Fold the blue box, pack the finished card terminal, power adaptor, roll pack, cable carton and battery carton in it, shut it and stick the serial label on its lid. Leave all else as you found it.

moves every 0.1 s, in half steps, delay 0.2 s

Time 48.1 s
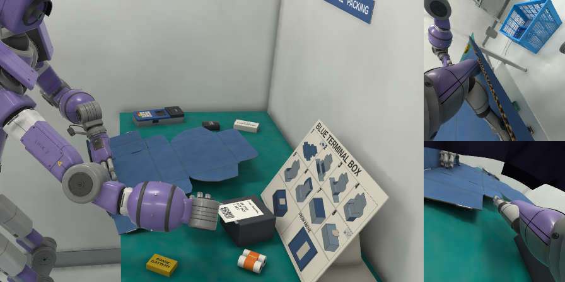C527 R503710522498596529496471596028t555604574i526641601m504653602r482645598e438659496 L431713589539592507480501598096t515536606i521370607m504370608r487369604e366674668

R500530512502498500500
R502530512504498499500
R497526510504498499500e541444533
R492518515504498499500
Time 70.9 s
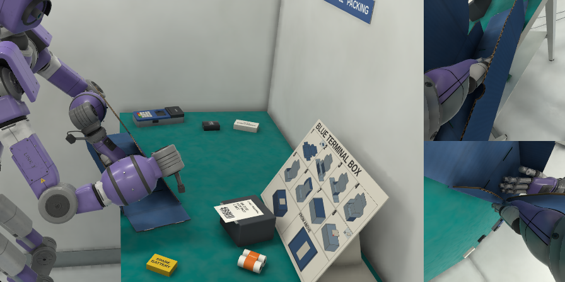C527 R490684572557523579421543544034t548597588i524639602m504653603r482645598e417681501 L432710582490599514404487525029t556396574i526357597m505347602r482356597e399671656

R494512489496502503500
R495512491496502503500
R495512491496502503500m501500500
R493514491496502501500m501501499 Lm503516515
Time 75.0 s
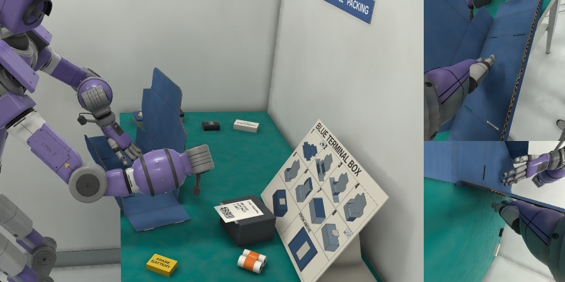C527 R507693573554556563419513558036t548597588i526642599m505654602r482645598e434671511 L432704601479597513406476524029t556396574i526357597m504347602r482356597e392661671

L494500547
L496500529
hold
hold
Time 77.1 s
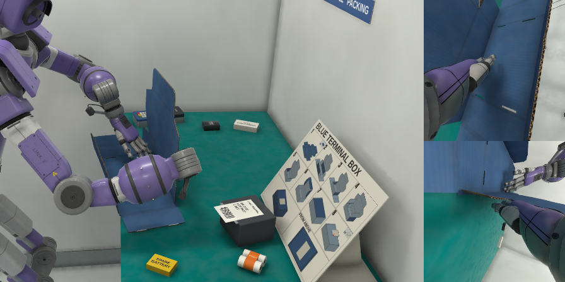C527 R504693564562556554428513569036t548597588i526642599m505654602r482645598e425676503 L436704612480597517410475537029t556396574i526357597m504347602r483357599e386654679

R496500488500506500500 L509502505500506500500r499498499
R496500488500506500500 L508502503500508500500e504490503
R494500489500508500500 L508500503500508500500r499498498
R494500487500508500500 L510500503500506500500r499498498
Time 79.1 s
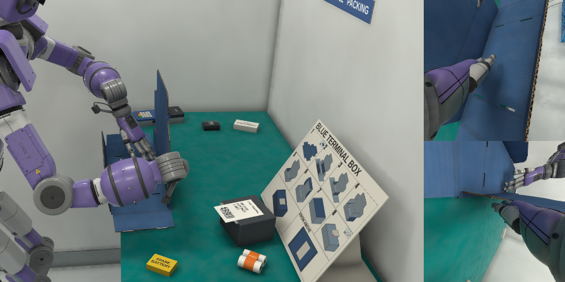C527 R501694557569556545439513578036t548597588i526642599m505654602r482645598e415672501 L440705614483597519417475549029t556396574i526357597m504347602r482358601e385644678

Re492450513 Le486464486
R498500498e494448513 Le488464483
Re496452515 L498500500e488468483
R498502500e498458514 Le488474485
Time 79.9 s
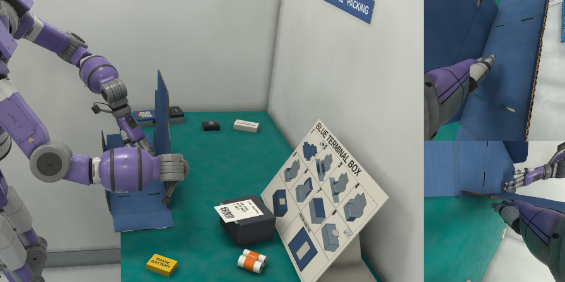C527 R501693557569556545439513578036t548597588i526642599m505654602r482645598e413652506 L440704614483597519417475549029t556396574i526357597m504347602r482358601e381631671

Lr500497496
Lr500498497
Lr500499499
Lr500501500
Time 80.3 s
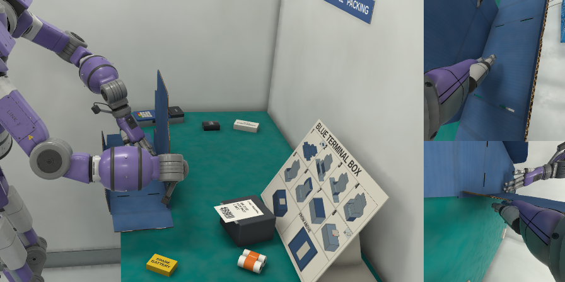C527 R501694557569557545439513578036t548597588i526642599m505654602r482645598e413652506 L440704614483597519417475549029t556396574i526357597m504347602r482355597e381631671

Lr500501500
R498498498 Lr500501500
R494498497 L500498500
R490500497
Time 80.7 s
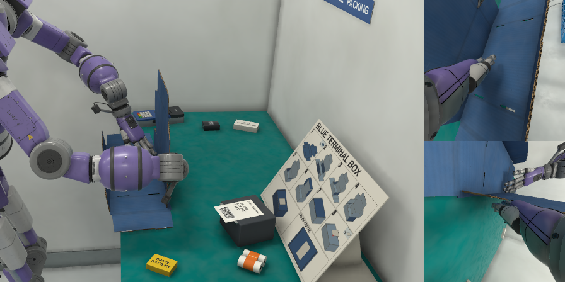C527 R501694557569557545439513578036t548597588i526642599m505654602r482645598e413652506 L440704614483597519417475549029t556396574i526357597m504347602r483355597e381631671

R490500497
R490500497 Lr500499500
R490500497 Lr499499500
R492500499 Lr499500500
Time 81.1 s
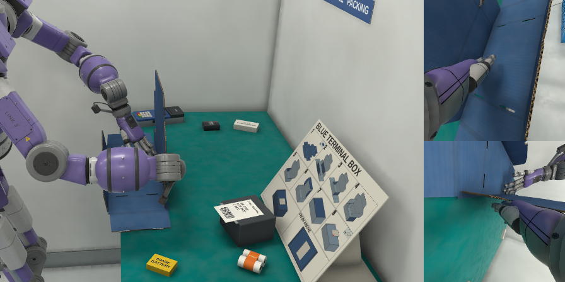C527 R498694556569557545439513578036t548597588i526642599m505654602r482645598e411654505 L440704614483597519417475549029t556396574i526357597m504347602r483355597e381631671

R498498500
Lr499500499
Lr499499500
Lr499500500
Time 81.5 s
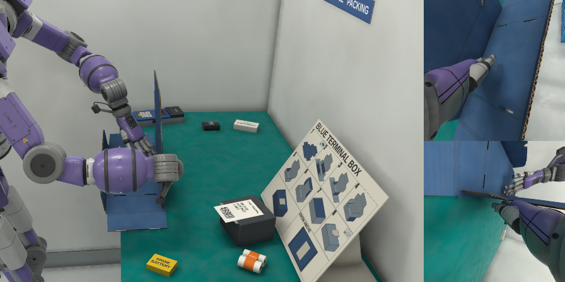C527 R497694556569557545439513578036t548597588i526642599m505654602r482645598e410654504 L440704614483597519417475549029t556396574i526357597m504347602r483356598e381631671

R509502495497506508500 L496498497498502500500
R521504489492512517500 L491498493496506501500r500499499
R520506483489514522500 L489498491496510501500r500499499
R511508478489514524500 L489500491496510501500
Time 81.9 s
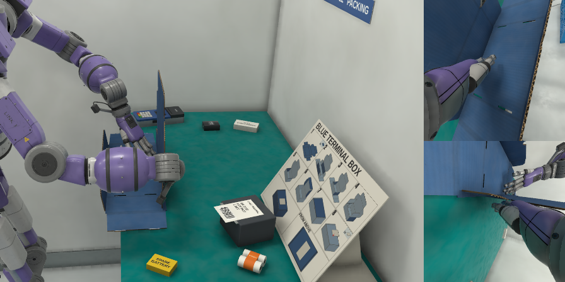C527 R500695554567564539442511581036t548597588i526642599m505654602r482645598e412652505 L439704613483597518418476552029t556396574i526357597m504347602r482355597e380631672

R506510469491516521500 L491500491496510501500
R503512461490518519500 L491500491496510501500
R500510456491518521500 L491498493496510501500
R500508452491518521500 L491500493496510501500
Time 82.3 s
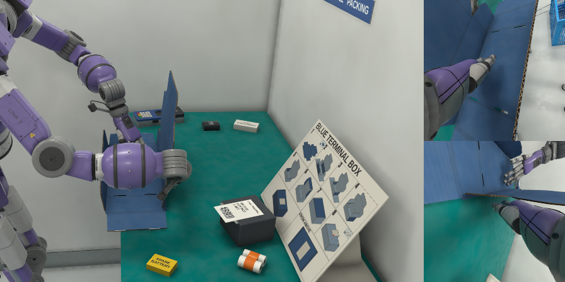C527 R501698546559577526451508587036t548597588i526642599m505654602r482645598e416650504 L437704611484597516423477560029t556396574i526357597m504347602r482355597e380631673

R499510450490516519500 L493502491496510503500
R497512448491518521500 L493502491496512503500
R496510456491518521500 L495504495498514502500
R497508462490516519500 L498508500498514502500
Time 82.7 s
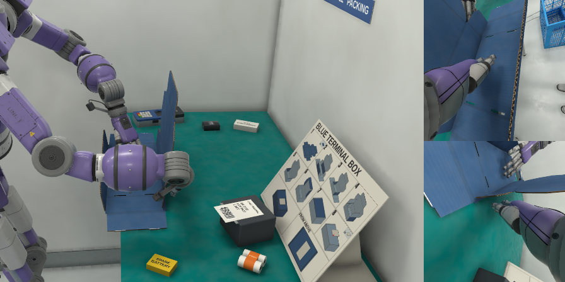C527 R500700536550586515461507592036t548597588i526642599m505654602r482645598e417647500 L435704609484598515428478566029t556396574i526357597m504347602r482355597e380630673

R496506470490516519500 L502510500498508502500
R493506477491518521500 L500514500
R490504483493518521500 L500518502
R484502486493518521500 L498522502
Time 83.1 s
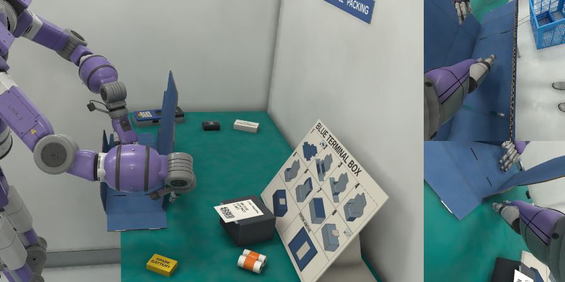C527 R499702529537593502472509596036t548597588i526642599m505654602r482645598e420645499 L435707609484597515433478570029t556396574i526357597m504347602r482355597e381630672

R478502489495518521500 L498518502500502500500m500501502
R479504493495518521500 Lm500501502
R487504496496512513500 Lm500501502
R498500498499504504500 Lm500502503
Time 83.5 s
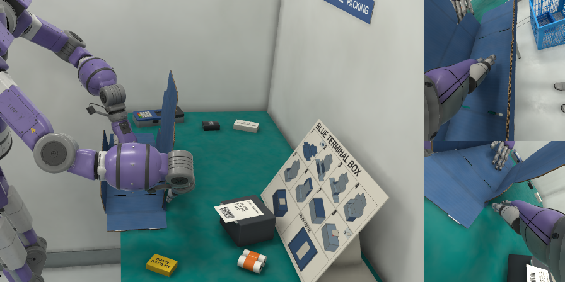C527 R493703526521598494484510598036t548597588i526642599m505654602r482645598e419644499 L435709610486598514433481571030t556396574i526357597m504345599r482355597e379631672

Lm500503504
hold
Lm500503504
R492500499500500502500 Lm500504504
R479498497 Lm500504505
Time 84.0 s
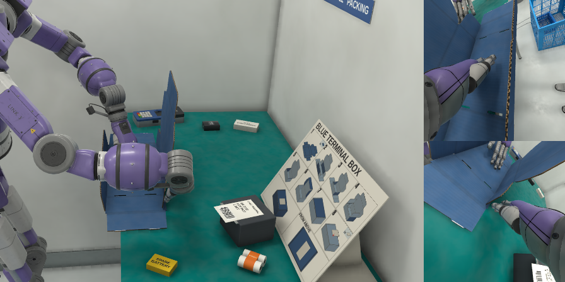C527 R493703526519598493486510598036t548597588i526642599m505654602r482645598e419645498 L435709610487598513433481571030t556396574i526357597m504345600r482355597e379631672

R473498491503502504500
R472500488503504506500
R474500487501504506500
R472500490501504506500 Lm500503503
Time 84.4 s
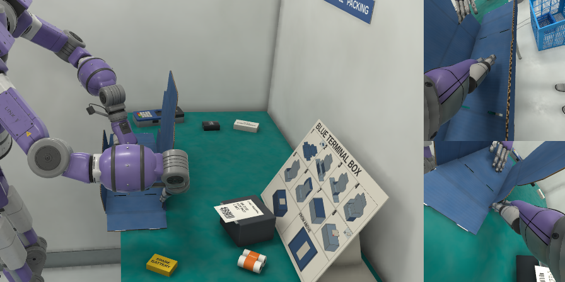C527 R488702524517598494486509599036t548597588i526642599m505654602r482645598e415648495 L435709610487598513433482572030t556396574i526357597m504346601r482355597e379631672

R471500494503504506500
R471502496503502506500 Lm500503504
R472502502503502508500 Lm500504505
R471502506503504508500 Lm500505506
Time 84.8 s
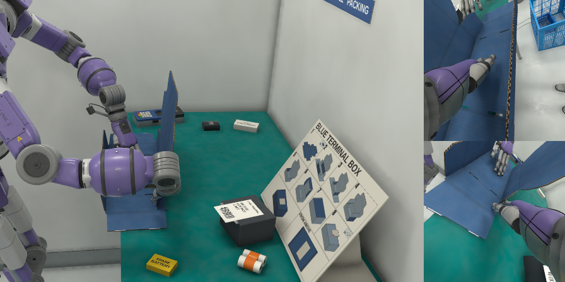C527 R481702523513599494489507599036t548597588i525642599m505654602r482645598e409650492 L435709610487598513433482572030t556396574i526357597m504346601r482355597e379631672

R471502508505504507500
R471504508505504507500
R473502512503502508500
R476502515503502508500
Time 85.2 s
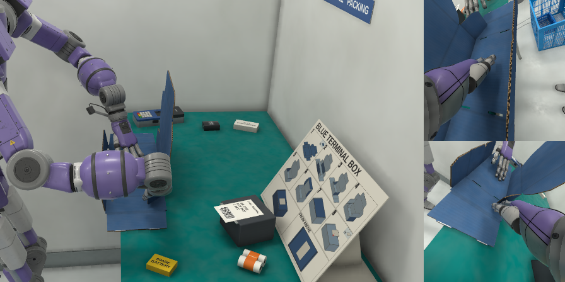C527 R475703524507600497492504600036t548597588i525642599m505654602r482645598e405653490 L435709609487598513433482572030t556396574i526357597m504346602r482355597e379631673

R476502517505504507500 Lm500504504
R478502519505504507500
R486502514 Lm500504503
Lm500505504
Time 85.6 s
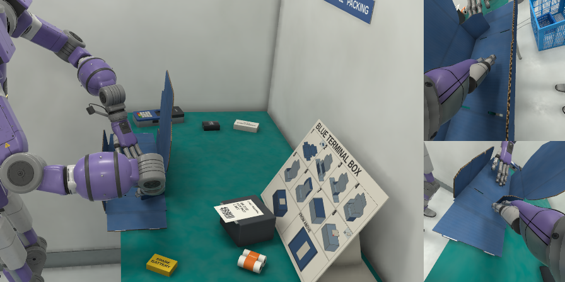C527 R468703528501600500495500600035t548597588i525642599m504654602r482645598e401655490 L435709609487598513433482572030t556396574i526357597m504346601r482355597e379631672

Lm500505505
Lm500503504
Lm500502503
R495502507 Lm500503504
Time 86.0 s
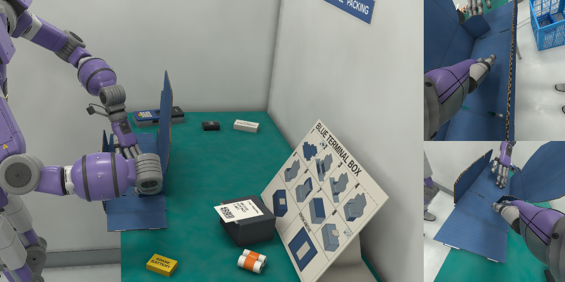C527 R467703528500600500495500600036t548597588i526642599m504653603r482645598e401655490 L435709609487598513433481572030t556396574i526357597m504346600r482355597e379631672

R486504516504500501500 Lm500504505
R485504520 L498508500m500506507
R487504522504498499500
R491504525504498499500 Lm500506507
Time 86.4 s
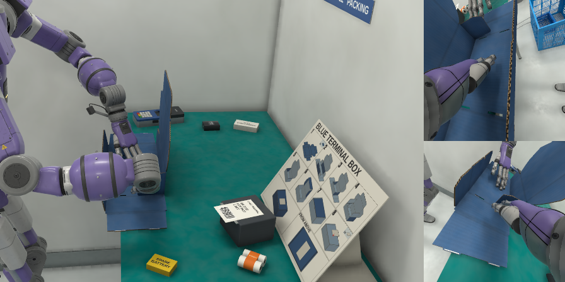C527 R465704531500600502496498600035t548597588i526642599m503653603r482645598e399656491 L435709609487598513433481572030t556396574i526357597m504346600r482355597e379631672

R493504527506500501500 Lm500506507
R495506525506500501500
R493508525506500499500
R495508525506500499500
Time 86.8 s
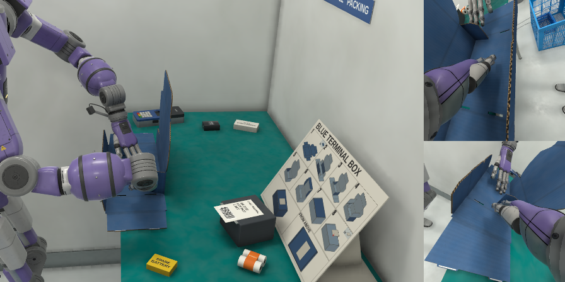C527 R463705537500600506495494600035t548597588i526642599m504653603r482645598e398658493 L435709609487598513433482572029t556396574i526357597m504346602r482355597e379631672

R499506524506500501500 Lm501506507
R502504516
hold
Lm501506506
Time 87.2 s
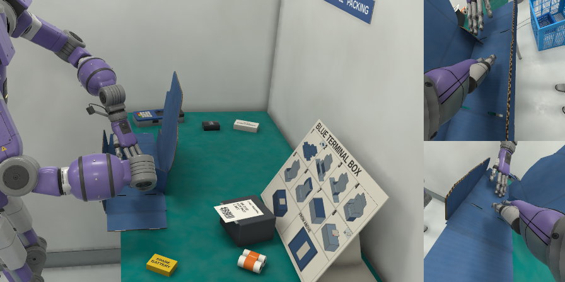C527 R462706542500599510495490599036t548597588i526642599m505654602r482644598e397659495 L435709609487598513433482572029t556396574i526357597m504346602r482355597e379631672

Lm501505505
R502500498
R503500479502498500500 Lm501506506
R506498455502496500500
R507498443 Lm500506507
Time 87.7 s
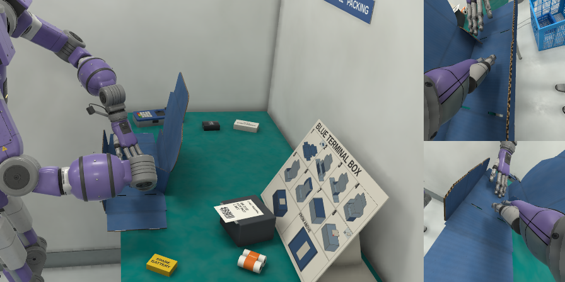C527 R463706540500599511495489599036t548597588i526642599m505654602r482644598e397659495 L435709609487598513433482572029t556396574i526357597m505346601r482355597e379631672

R502500441502498500500e499486480
R492500442
R485498444
R474500443500500502500
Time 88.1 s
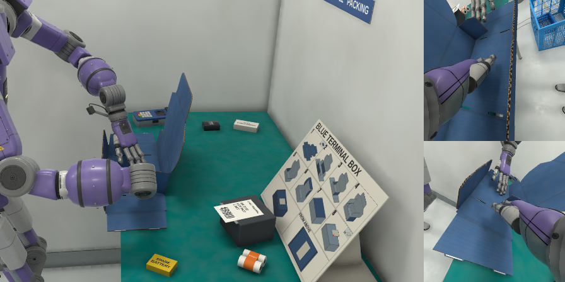C527 R463705529500599513493488599036t548597588i526642599m505654602r482645598e396656489 L436708609487598513433482571029t556396574i526357597m505347602r482355597e379630672

R468496444502500502500
R461498447
R457498451
R458498453 Lm500506506
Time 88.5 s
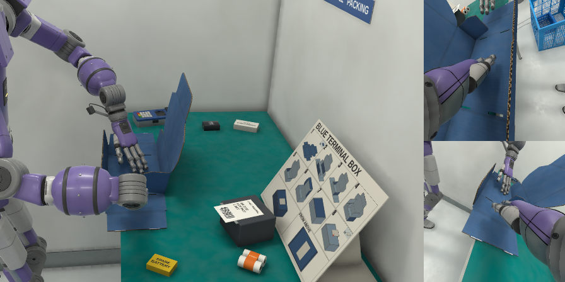C527 R457705516499599513493487599036t548597588i526642599m505654602r482645598e389655482 L436709609487598513433482572029t556396574i526357597m505346602r482355597e379631672

R458500453
R455502462
R448506473
R443508481
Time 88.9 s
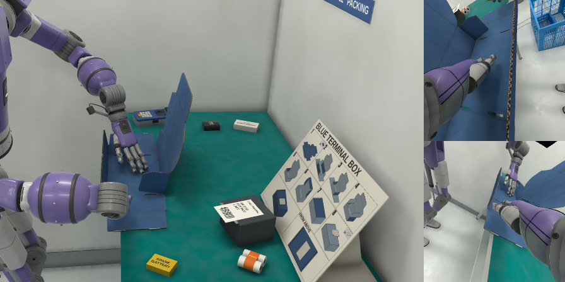C527 R446704505500599514493486599036t548597588i526642599m505654602r482645598e379654475 L436709609487598513433482572029t556396574i526357597m505347602r482355597e379631672

R440510490
R443512497e445504499
R448512505
R457510524
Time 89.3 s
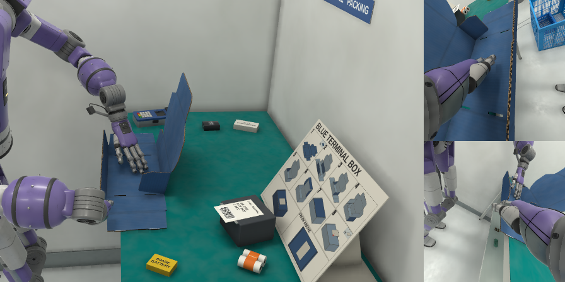C527 R434706503499599513493487599036t548597588i526642599m505654602r482645598e367653473 L436709609487598513433482572029t556396574i526357597m504347602r482355597e379631672

R466510545
R479512557500498500500
R494512559
R501508538502498500500
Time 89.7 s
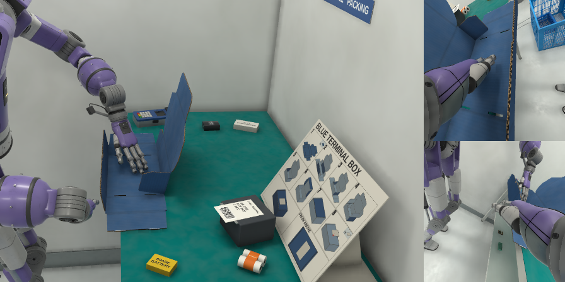C527 R425709511499599513492487599036t548597588i526642599m505654602r482645598e359655475 L436709609487598513433482572029t556396574i526357597m504346601r482355597e379631672

hold
R502500500
Lm500506507
hold
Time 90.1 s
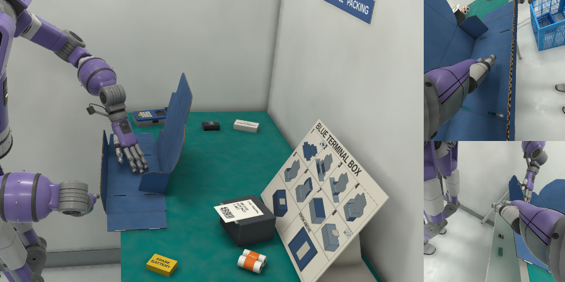C527 R425710516500599514492486599036t548597588i526642599m505654602r482645598e360656477 L436709609487598513433482572029t556396574i526357597m504346601r482355597e379631672

R512500500
R525498503 Lm500507507
R528496500500502500500
R528496498
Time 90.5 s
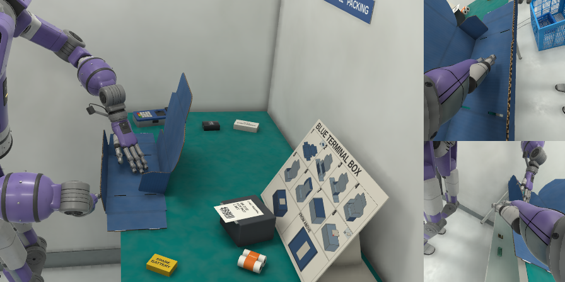C527 R428709516499599514492486599036t548597588i526642599m505654602r482645598e362657478 L436709609487598513433482572029t556396574i526357597m504346602r482355597e379631672

R530498500500502500500
R529498502
R529496506500504500500
R528494512
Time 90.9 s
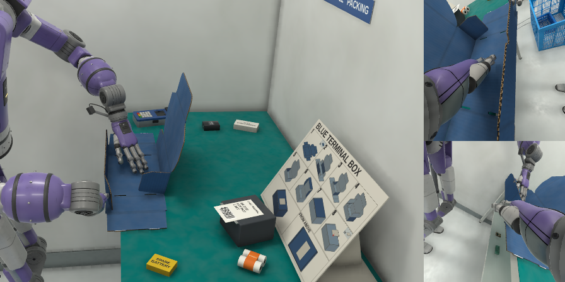C527 R433709516499599514493486599036t548597588i526642599m505654602r483645598e368657478 L436709609487598513433482572029t556396574i526357597m504347602r482355597e379631672

R526496515
R522496517500502500500
R521496519
R521496521 Lm500507508
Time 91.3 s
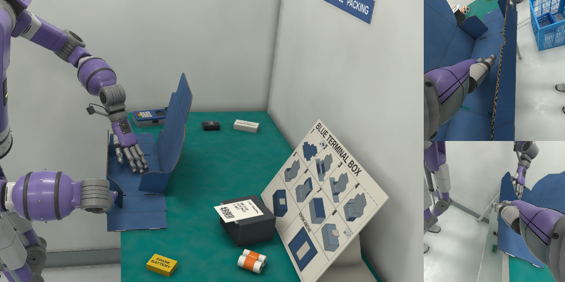C527 R439708519500599514494486599036t548597588i526642599m505654602r484644598e373658480 L436709609487598513433482572029t556396574i526357597m504347602r482355597e379631672

R521496521
R517498524
R514498528e513508521
R510496531
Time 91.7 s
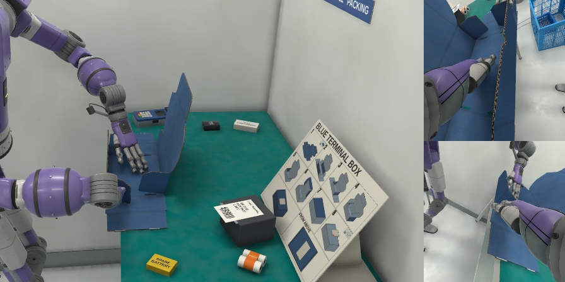C527 R443707524500599514494486599036t548597588i526642599m506653603r482645598e377659482 L436708609487598513433482572029t556396574i526357597m504347602r482355597e379631672

R508496531 Lm500506507
R504498532
R502500530 Lm500506506
R500500528500498502500 Lm500509508
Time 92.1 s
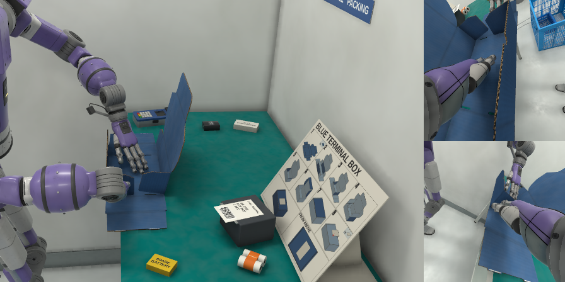C527 R444706531500599514494486599035t548597588i526642599m505653603r482645598e379660486 L436708609487598513433482572029t556396574i526357597m504346602r482355597e379631672

R498500529500496502500
R497500527500496500500 Lm500506507
R498500518 Lm500506507
hold
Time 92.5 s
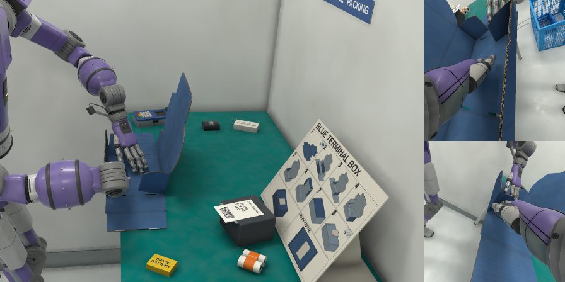C527 R444706537499599514493486599035t548597588i525642600m505654602r482645598e380661489 L436708609487598513433482572029t556396574i526357597m504347602r482355597e379631672

R500500500500498500500 Lm499506506
hold
hold
R503502479500502500500
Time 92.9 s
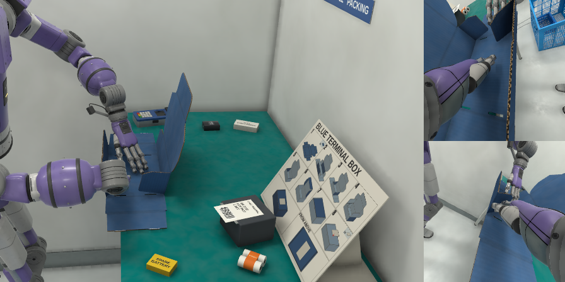C527 R444706537499599514492486599035t548597588i525642600m505654602r482645598e380661489 L436709609487598513433482572029t556396574i526357597m504347602r482355597e379631672

R505504459504504499500
R504506451506504501500
R500506454506506501500 Lm500507507
R490508457508510499500
